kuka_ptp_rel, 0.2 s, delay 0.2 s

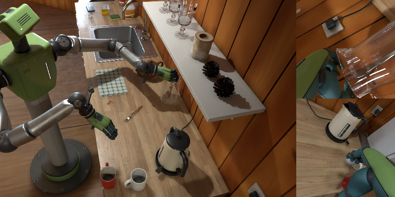R joints 82 21 -65 91 57 -85 41, 610 -7 219, 0 0 -100, 92 38 0, 96, tips 15 -12 123, 21 106 124, 4 106 125, -13 107 122, -28 104 102. L joints 50 65 -44 93 3 -57 -10, 653 587 222, 30 93 -22, -95 31 1, 17, tips 17 -25 107, 17 -69 108, 7 -43 74, -9 -40 66, -21 -39 59. Camera 1114 -465 1177, -36 59 -73, 80 59 9

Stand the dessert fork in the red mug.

R: PTP_REL {A1 -0.97, A2 5.80, A3 2.05, A4 5.99, A5 1.40, A6 -1.73, A7 0.89}
L: PTP_REL {A1 0.96, A2 -0.74, A3 1.22, A4 2.85, A5 3.76, A6 -5.06, A7 0.21}
L: GRIP(17.8)
